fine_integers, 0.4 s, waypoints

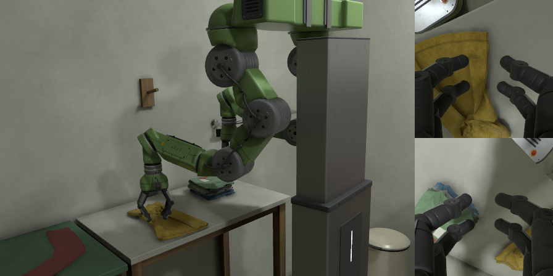R 388 -131 180, 0 0 -100, -56 83 0, 27, tips 18 -21 146, 18 21 146, -18 21 147, -18 -21 147. L 386 258 78, 0 1 -100, 49 87 1, 37, tips 19 27 147, 18 -26 147, -18 -26 147, -18 26 147. Base. Camera -606 999 579, 69 -70 -20, -72 -70 -4
38798,-13132,17952,9169,-30022,41,2662,1850,-2135,14646,1842,2127,14649,-1842,2142,14683,-1842,-2078,14689,38625,25804,7838,-7934,-30331,-119,3657,1852,2653,14670,1842,-2604,14651,-1842,-2599,14663,-1842,2586,14658,0,0,0

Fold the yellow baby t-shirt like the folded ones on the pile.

38800,-13141,17957,9168,-30023,46,2652,1850,-2142,14645,1842,2135,14645,-1842,2150,14679,-1842,-2132,14675,37096,26780,2554,-7828,-30436,-21,3690,1852,2656,14677,1842,-2651,14661,-1842,-2694,14646,-1842,2633,14667,0,0,0
